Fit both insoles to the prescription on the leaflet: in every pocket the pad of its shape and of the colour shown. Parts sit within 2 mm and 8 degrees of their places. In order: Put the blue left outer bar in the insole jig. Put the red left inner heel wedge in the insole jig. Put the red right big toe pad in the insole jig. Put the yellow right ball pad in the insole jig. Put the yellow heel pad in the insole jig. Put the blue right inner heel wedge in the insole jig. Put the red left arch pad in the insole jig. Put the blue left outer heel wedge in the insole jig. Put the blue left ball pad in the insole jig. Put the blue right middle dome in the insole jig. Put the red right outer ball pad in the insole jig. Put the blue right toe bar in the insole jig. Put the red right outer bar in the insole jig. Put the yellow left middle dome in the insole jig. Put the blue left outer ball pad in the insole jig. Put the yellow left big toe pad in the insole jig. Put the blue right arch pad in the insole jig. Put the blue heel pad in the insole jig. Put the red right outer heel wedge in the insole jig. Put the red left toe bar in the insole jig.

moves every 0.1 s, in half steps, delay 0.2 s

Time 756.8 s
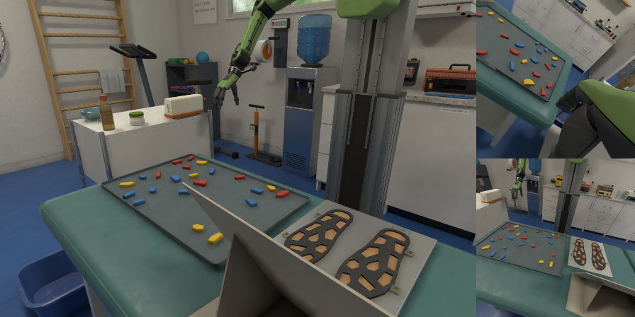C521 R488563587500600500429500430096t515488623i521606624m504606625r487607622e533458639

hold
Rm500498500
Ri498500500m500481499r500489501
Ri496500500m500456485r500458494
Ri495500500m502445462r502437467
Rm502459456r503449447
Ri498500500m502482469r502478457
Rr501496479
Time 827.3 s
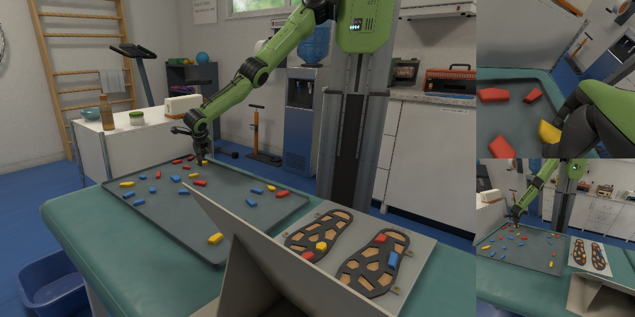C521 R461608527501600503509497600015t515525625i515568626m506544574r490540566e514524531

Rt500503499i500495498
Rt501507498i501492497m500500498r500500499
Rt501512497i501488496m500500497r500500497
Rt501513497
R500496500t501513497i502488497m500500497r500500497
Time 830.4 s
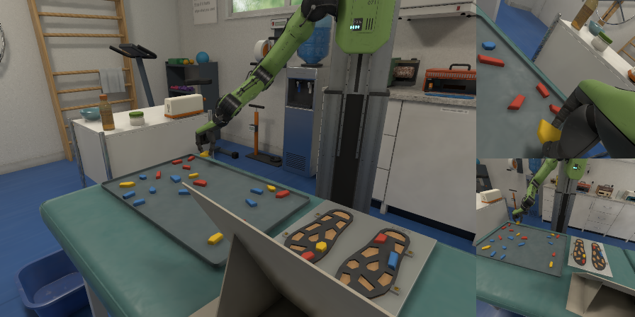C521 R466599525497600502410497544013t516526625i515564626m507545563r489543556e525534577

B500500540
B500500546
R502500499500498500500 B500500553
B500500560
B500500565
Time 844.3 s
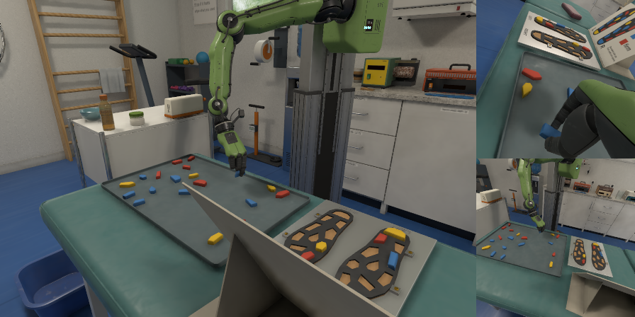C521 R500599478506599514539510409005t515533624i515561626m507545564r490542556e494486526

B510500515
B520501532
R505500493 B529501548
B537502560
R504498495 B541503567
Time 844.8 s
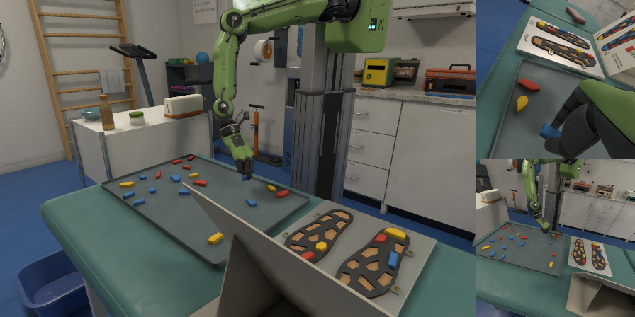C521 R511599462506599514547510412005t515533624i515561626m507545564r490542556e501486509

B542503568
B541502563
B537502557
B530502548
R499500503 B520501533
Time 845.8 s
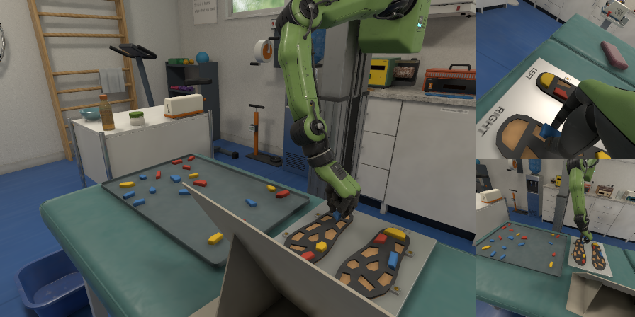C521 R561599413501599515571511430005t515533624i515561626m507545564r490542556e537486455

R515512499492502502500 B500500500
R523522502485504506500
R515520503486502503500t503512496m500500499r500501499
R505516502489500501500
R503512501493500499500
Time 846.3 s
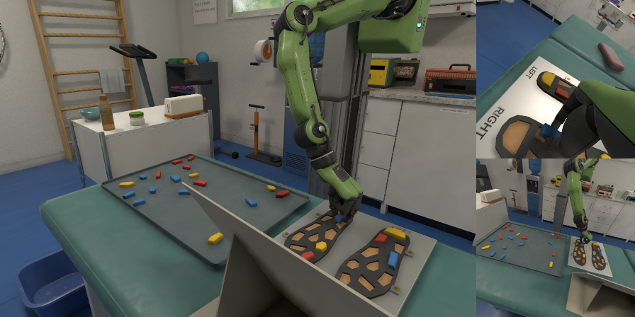C521 R564602413499600508570506429005t515533624i515561626m507545563r490543556e536491460

R500508500496500500500
R500508500496500500500t500511497
R501506502496500500500
hold
hold
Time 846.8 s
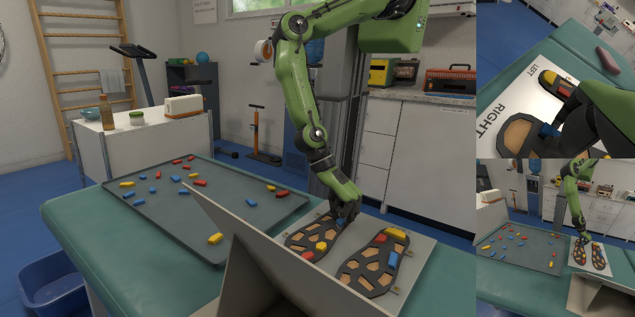C521 R564605413499600502570502428005t516533624i515562626m507545563r490543556e536495464

Rt501509498i502491497
Rt501503499i501497499
Rt501499500i500501500
Rt500498500i499502500
R500500500t500497500i499503500
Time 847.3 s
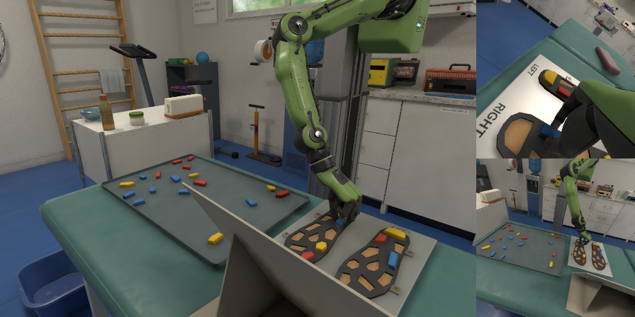C521 R564605413499600502570502428007t516532624i516562626m507545563r490543556e536495464

Rt500497500i499503500
Rm500500501
Ri500501500m500500502r500499502
Rm500497504r500499505
Rm500499506r500499506
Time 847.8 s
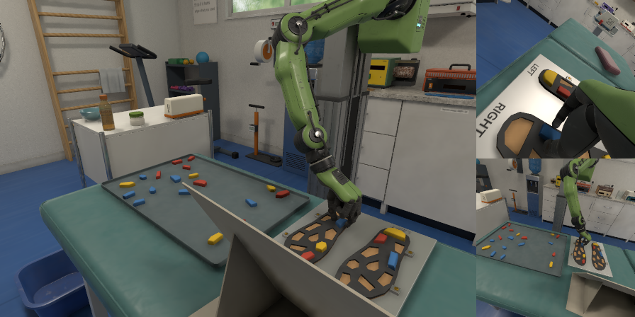C521 R564605413499600502570502428012t515529624i515566626m507545563r490543556e536495464

Rm500500504r500499505
Rm500500503r500499505
Rm500500502r500498504
hold
Rm499500502
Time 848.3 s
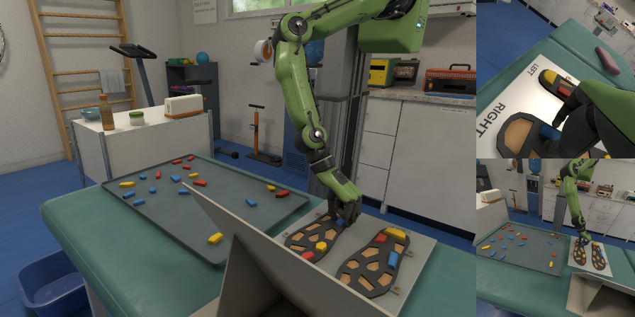C521 R564605413499600502570502428011t515528624i515566626m507543569r490541564e536495464

Rm499500502r500500501
R501490502m500500502e500490500
R501472502m500500502e500472500
R501460502m500500502e500460500
R499458503m500501502e500458500
R498466501e500466500
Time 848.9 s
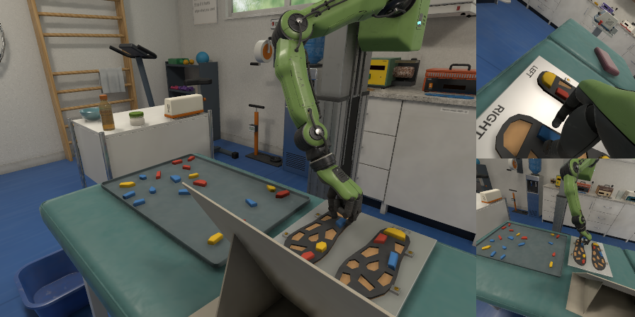C521 R564601413499600502570502428011t515528624i515566626m506542572r490540566e536490464

R500480500e500480500
hold
hold
R479506529505496497500t500498500i500501500
R459510559511492495500t500495500i500504500
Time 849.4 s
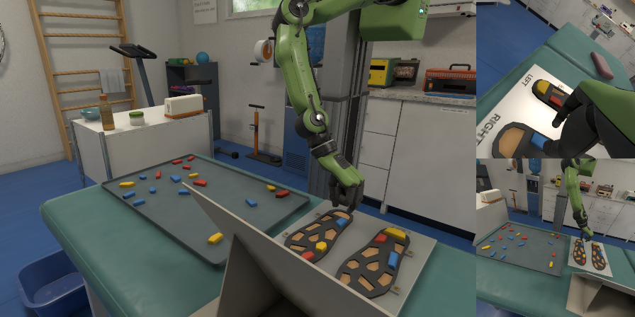C521 R564595413499600502570502428012t515528624i515566626m507543574r490540566e536485464

R452510572512492494500
R452506569512494494500
R462502558511496495500
R473500543507496496500
R485500523
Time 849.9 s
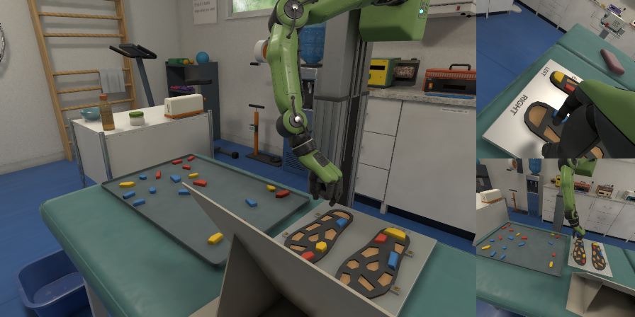C521 R554597429503599511574505433018t515524624i515570626m506543574r490540566e533484470

hold
hold
hold
hold
hold
hold
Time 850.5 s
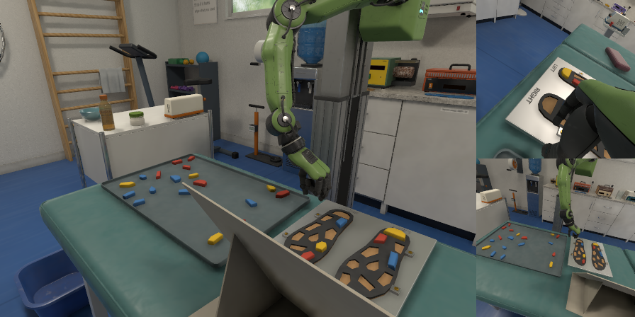C521 R551598433504599513575506434019t515523624i515570626m506543574r490540566e532484471

R502498499
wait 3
B500500495
B500500482
R498500501 B500500464
B500500449
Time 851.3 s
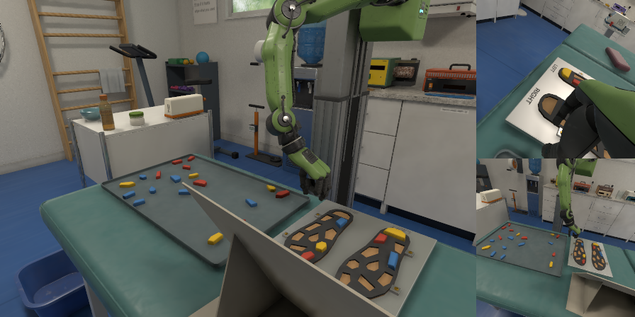C521 R550597434504599514574506433019t515523624i515570626m506543574r490540566e531484473

R497500504 B500500441
B500500442
B500500451
B500500467
B500500485
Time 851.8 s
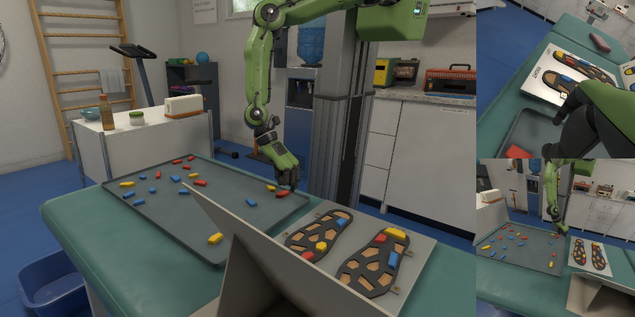C521 R531598452507599512560506420019t515523624i515570626m506543574r490540566e520484494

R503498496
hold
hold
R501500502500500500500
hold
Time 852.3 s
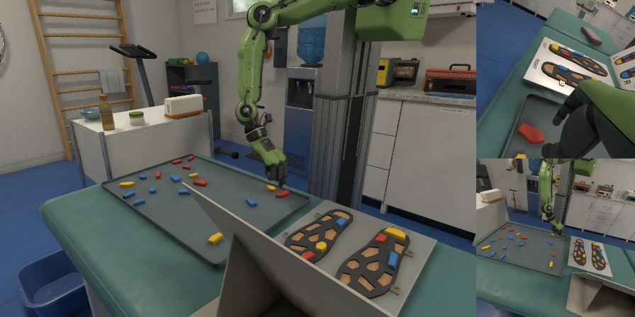C521 R527597455508599512556506417019t515523624i515570626m506543574r490540566e519484497

R500500500
hold
hold
R521520510496504505500
R536538517491508509500
R531538516490506507500
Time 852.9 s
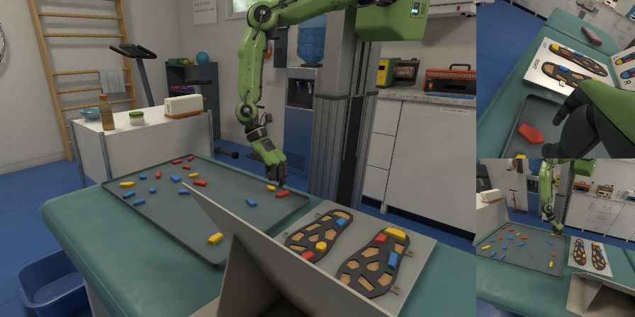C521 R529599456506599511555505417019t515523624i515570626m506543574r490540566e519485499

R516530510489502505500
R507524505491500505500
R503520501493500504500
R502514499495500503500
R503508501496500502500
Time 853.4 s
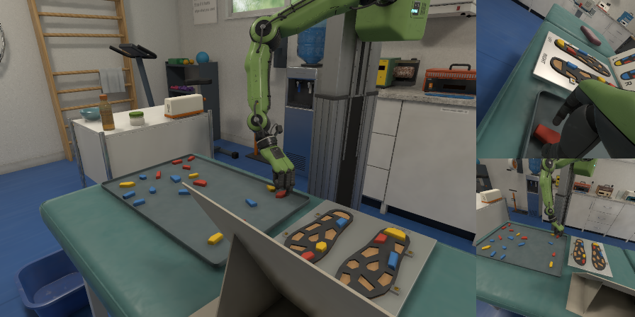C521 R533607458501600502553501415019t515523624i515570626m506543574r490540566e523494507

R501504502
hold
hold
Rt500505500i500494500
Rt500506500
Rt500506500i500493500
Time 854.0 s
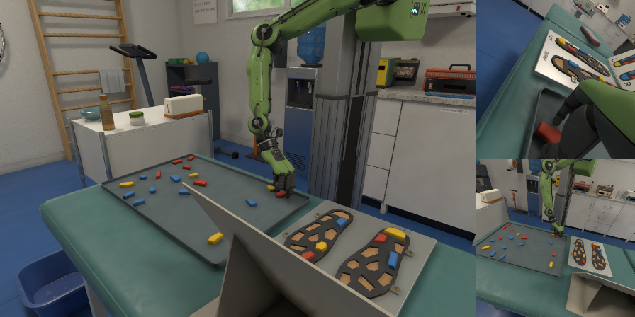C521 R533609458500600500553500415017t515524624i515569626m506543574r490540566e524496508

Rt500505500i501493500
Rt500504500i501493500
Rt500502499i501495498
Rt500507498i501492497m500500498r500500498
Rt501512496i502489495m500500497r500500497
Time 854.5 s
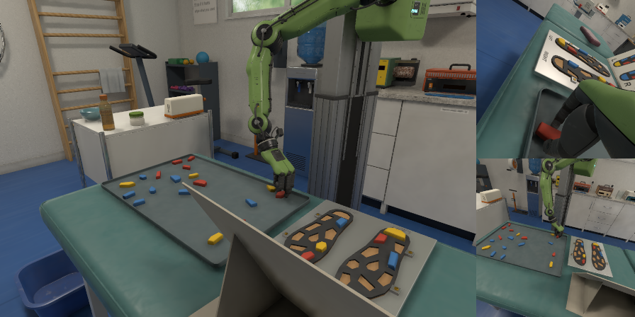C521 R534609458500600500553500415009t515529625i516562626m506543574r490540566e524496508

Rt501513496m500500497
R500494500502498499500t501513496i501489497m500500497r500500497
R500488500504498498500t501512497m500500497r500500497
R499482498505498497500m500500497
R501476493509502495500m500500497r500500497
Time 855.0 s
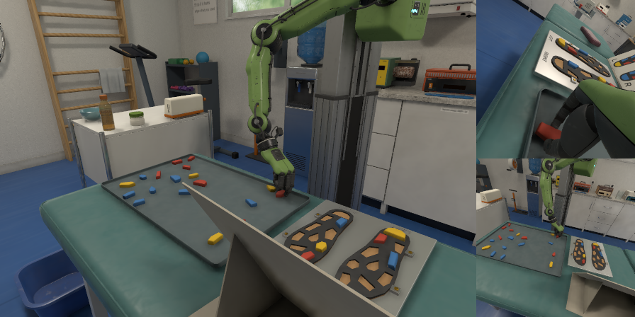C521 R533607458501600502553501415008t515530624i515562626m507544570r490540562e523494507

R510472472512512494500
R520470451516524492500m500500497r500501497
R532474439514534493500
R538480438511542495500m500500497r500501498
R542486438506548495500
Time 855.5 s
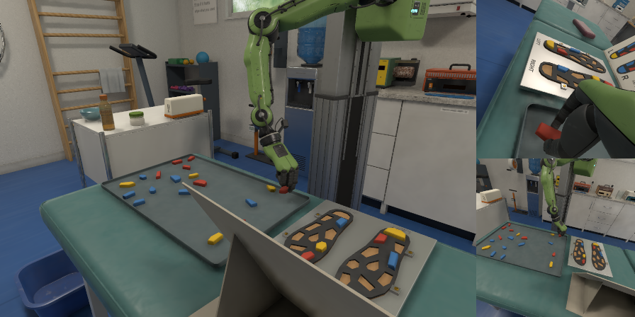C521 R538600449508599512539508408008t515530624i515561626m507544565r490541558e520487498

R543488440501552497500
R541492443497554499500m500501499r500501499
R536492448496554500500
R531492455494552501500
R527494457493554499500
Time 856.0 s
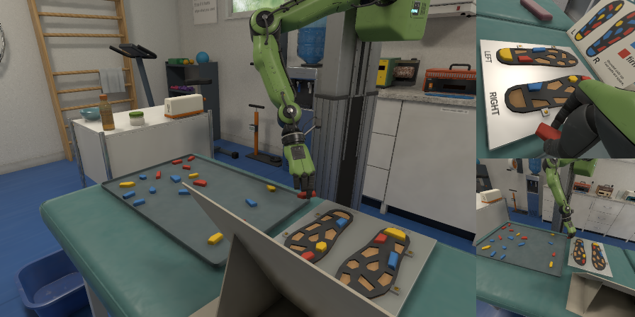C521 R549597433516598508491509401009t515530624i515561626m507545563r490542556e521490494

R525494460493554499500
R522494464494554501500
R521496467496556500500
R521498471496558497500
R523498475496558497500
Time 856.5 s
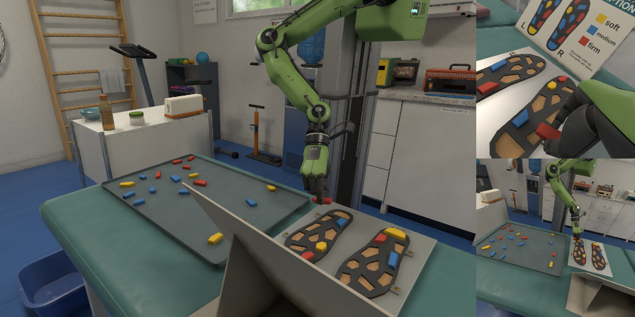C521 R555595422517598493442504418009t515530624i515561626m507545563r490542556e529504497

R524498476499558498500
R527502482503558496500
R531504486504556495500
R537506485506556495500
R544508484508556494500
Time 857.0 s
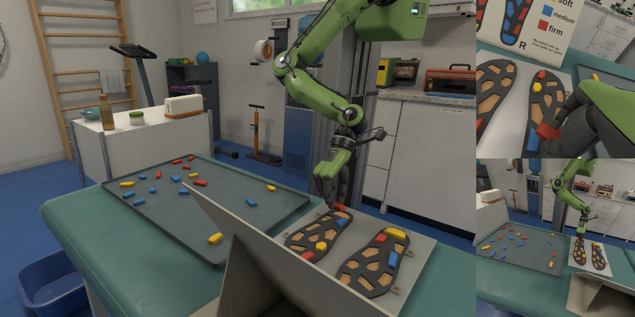C521 R563596416514598484408507461009t515530624i515561626m507545563r490542556e544522495

R549510486511556495500
R554508486512556494500
R561508482513556495500
R561508480514556497500
R560504476515556499500
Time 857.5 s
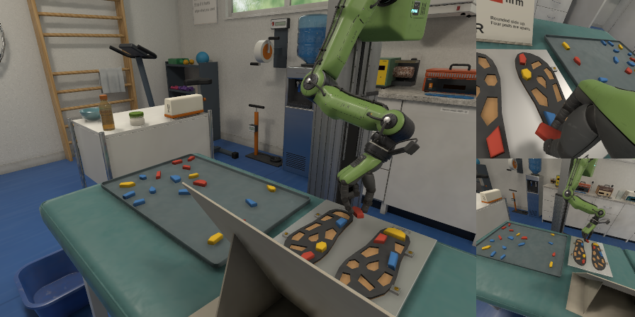C521 R577598412512598487402514516009t515530624i515561626m507545563r490542556e568534482

R556502473515554503500
R545500474514552506500
R532498479512546510500
R520496485509536509500
R509496491506524508500
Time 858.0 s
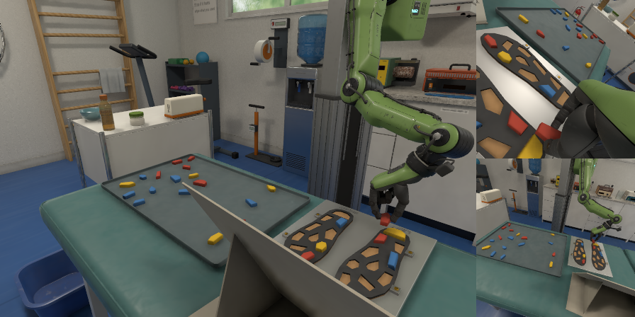C521 R590599406504600496422506562009t515530624i515561626m507545563r490542556e591531460

R503496496503512505500
hold
R500500500500500500500
hold
hold
hold
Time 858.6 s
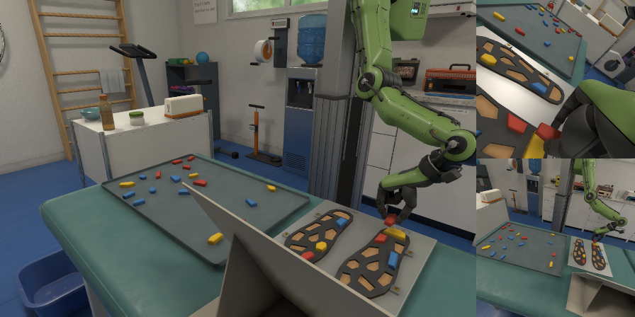C521 R591599405500600499430501571009t515530624i515561626m507545563r490542556e595528455

hold
R498500501
R497502499
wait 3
B504500496
B515500484
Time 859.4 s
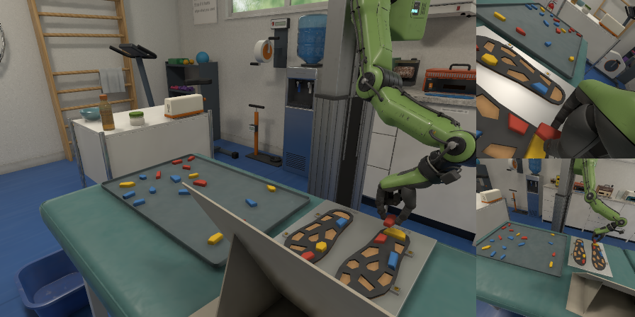C521 R591599405500600499430501571009t515530624i515561626m507545563r490542556e595527455

B531499468
B544498454
R502504495 B551498447
R499502498 B553497446
B549498449
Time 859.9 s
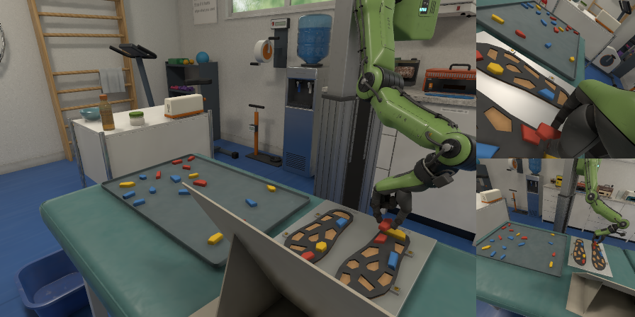C521 R583599396499600498438501578009t515530624i515561626m507545563r490542556e592528444

Rt502512497r500501500 B538498461
B524499476
hold
R502496504
hold
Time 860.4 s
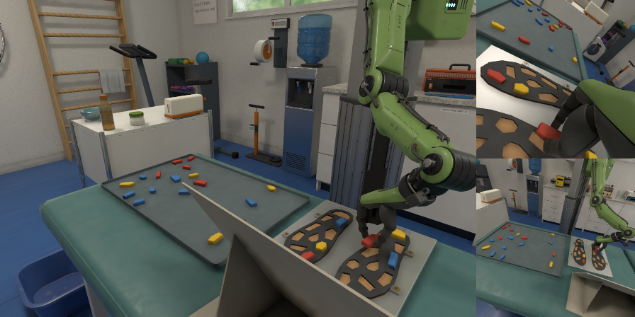C521 R571599385499600499450500587009t516530624i515561626m507545563r490543556e588527433

hold
hold
hold
hold
R500510504499498498500
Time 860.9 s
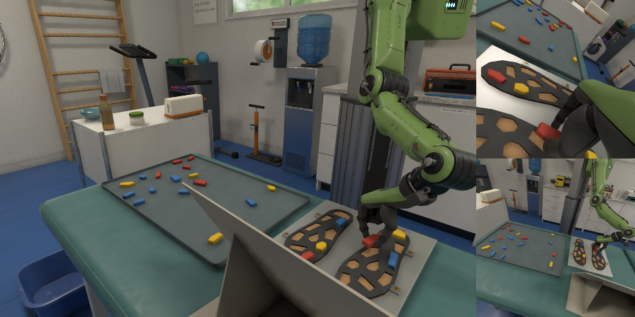C521 R572599385499600499450501587009t516530624i515561626m507545563r490543556e588527433

R499522503
R500524500
R502516499499500498500
R503510501
R501508502
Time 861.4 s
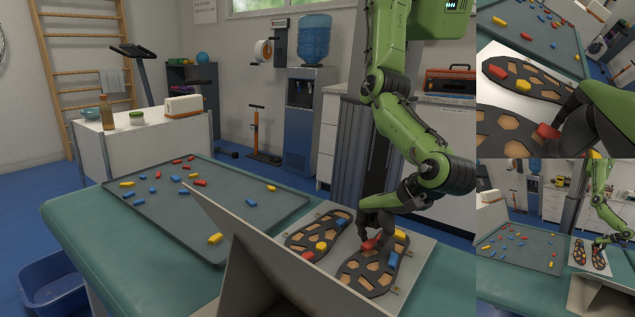C521 R572603386501600498449502586009t516530624i515561626m507545563r490543556e589527432

R500508500
R500506500
R500504500
hold
hold
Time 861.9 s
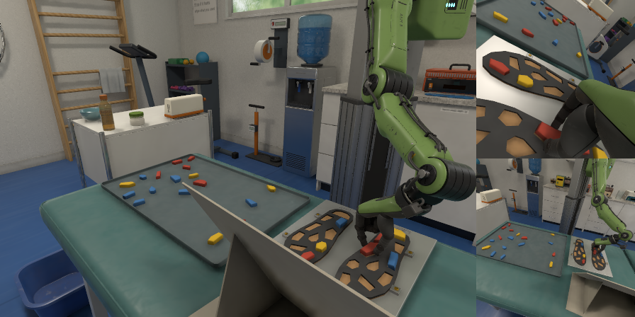C521 R572605386501600498449502586009t516530624i515561626m507545563r490543556e589527431

Rt500506498i501494498
Rt500501500i500499500
Rt500499500i500502500
Rt500498500i499503500
Rt500497500i499504500
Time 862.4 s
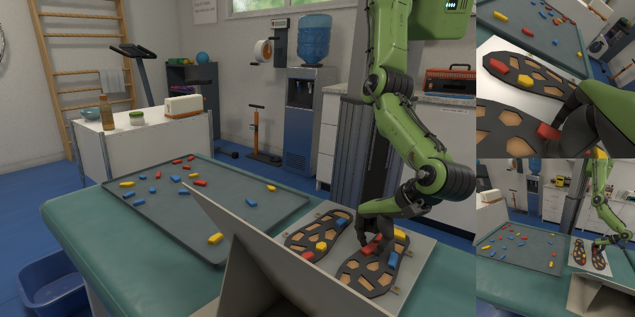C521 R572605386501600498449502586011t516528625i515563626m507545563r490543556e589527431

Rt501497500i500503500
Rt500499500i500503500m500498503r500498504
Rm500497505r500499505
Rm499500505r500499505
Rt499500500m500500504r500499505
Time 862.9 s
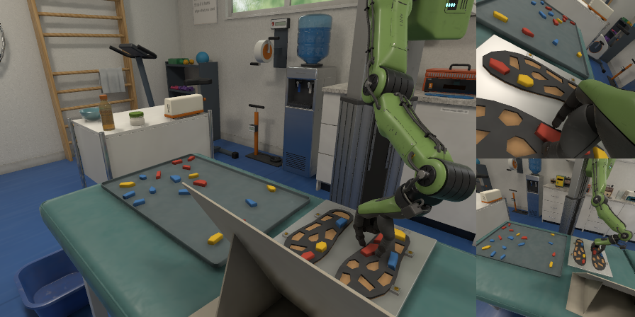C521 R572605386501600498449502586015t516525625i515567626m507543566r490542559e589527431

Rr500499505
Rm500500502r500499504
Rm500500502
R500498500m500500502
R500496500m500500502
R500492500m500500502
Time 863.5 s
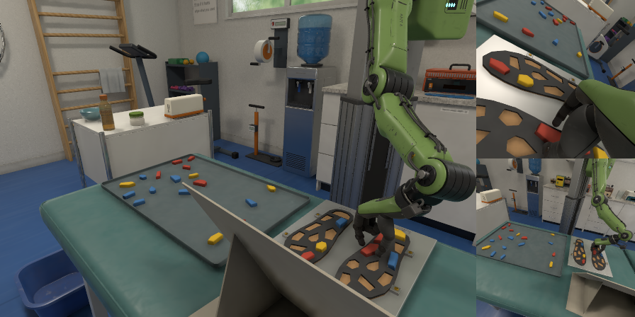C521 R572605386501600498449502586015t515525625i515568626m507543570r490541566e589527431

R500486500m499500502
R501480502501500502500
R488476508500490500500m500501502
R465476520501476497500
R448482534501464497500m500501501
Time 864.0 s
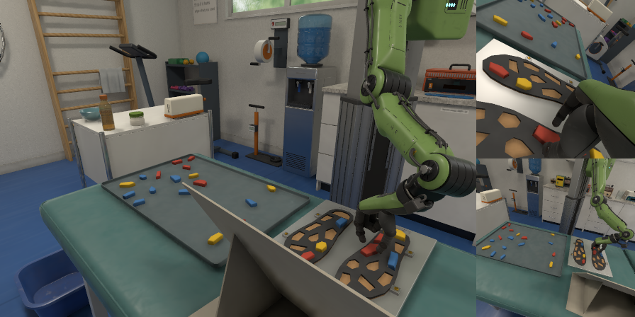C521 R572601386500600498448502586015t515525625i515568626m506543573r490541566e587528435

R440490544499454498500
R437494553500450500500
R437496557499448503500
R437496557500446504500
R440494558501446506500
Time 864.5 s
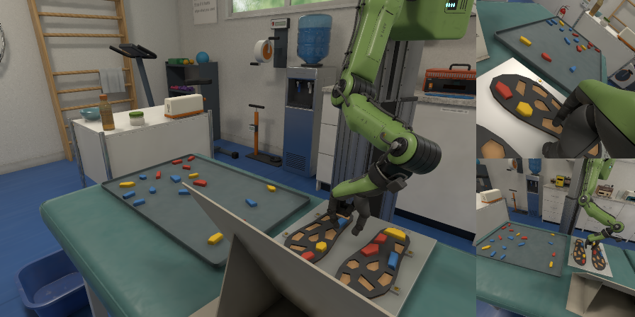C521 R557598397502600499419502559016t515525625i515568626m506544574r490541566e570533458

R450492551501452506500
R462492540503462505500
R476492524502474504500
R491496509
hold
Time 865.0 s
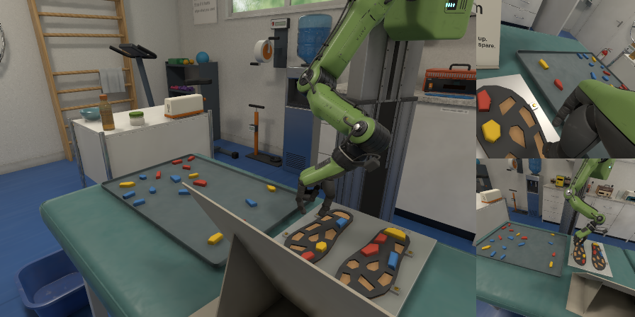C521 R543596411498600500402498519016t515525625i515568626m506544574r490541566e555527477

hold
hold
B500500501
B500500509
B500500525
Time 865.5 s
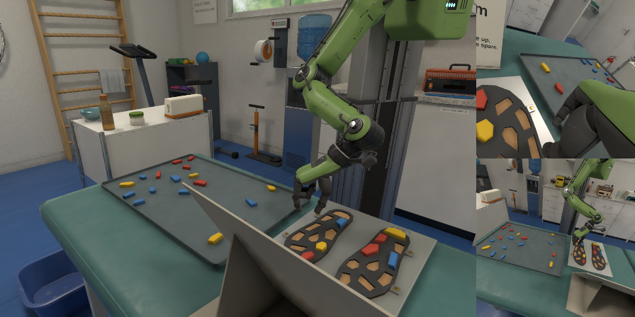C521 R542596411498600500401498516016t515525625i515568626m506544574r490541566e555527477

B500500542
R501500497 B500500555
B500500562
R502498499 B500500565
B500500562
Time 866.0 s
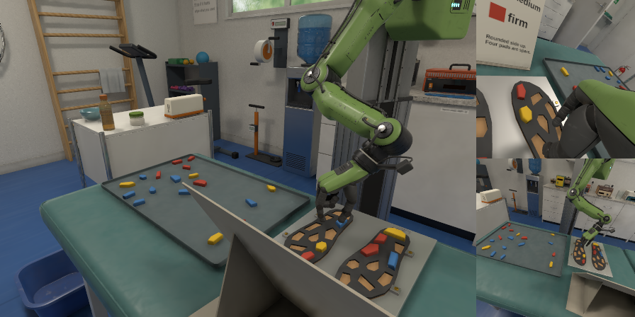C521 R559596396498600500400498500016t515525625i515568626m506544574r490541566e561527463

B501500555
B501500544
B501500529
R498500501 B501500512
R496500502
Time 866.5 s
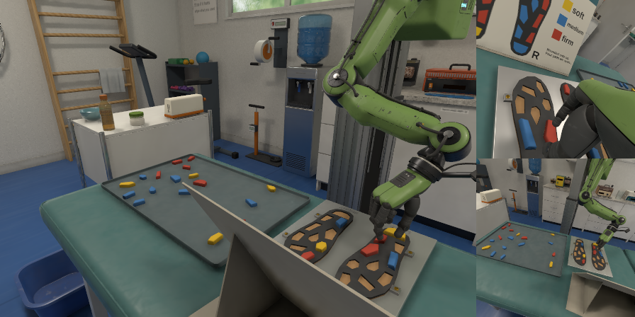C521 R582596383498600499402497481016t515525625i515568626m506544574r490541566e571527449

hold
hold
hold
Rt500505500i500494500
hold
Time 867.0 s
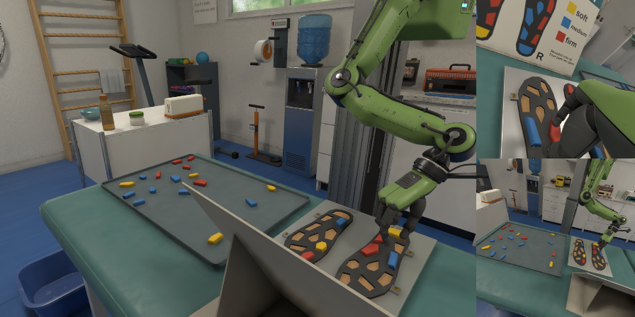C521 R582596382497600499402497481016t515525625i515568626m506544574r490541566e571527448

Rt500505500i501493500
Rt500505500i501493500
Rt500505500i501493500
Rt500505500i501493500
Rt500505500i501493500
